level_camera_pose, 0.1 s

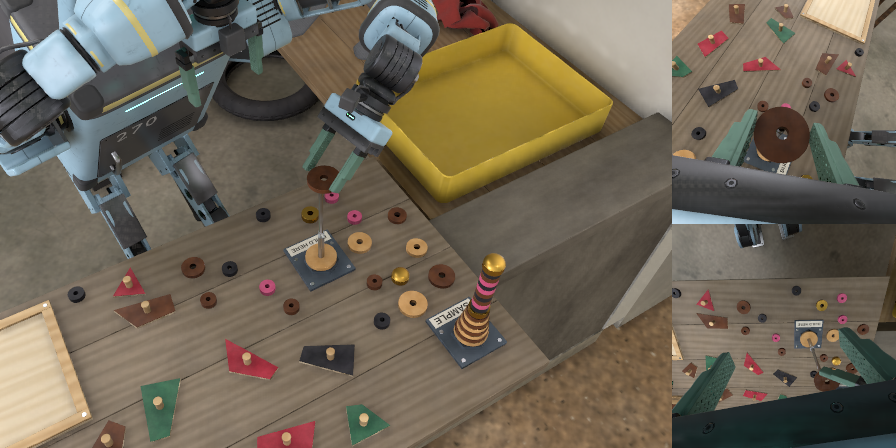R -166 659 818, 0 100 0, 74 0 67, 110. L -11 783 734, -52 72 -47, -68 0 74, 55. Base. Camera 1033, 1 78 63, 100 -1 0
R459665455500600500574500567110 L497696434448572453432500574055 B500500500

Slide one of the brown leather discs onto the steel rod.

L496697432448571453432500574046
